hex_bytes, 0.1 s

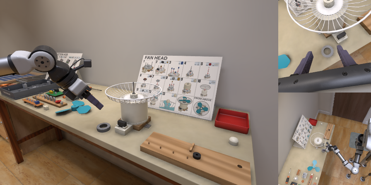R -173 217 534, 48 80 37, 61 0 -79, 66. Base. Camera 1140, -1 32 95, 100 3 0

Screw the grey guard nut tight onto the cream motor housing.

78D7FF8A08008008005F2800800800
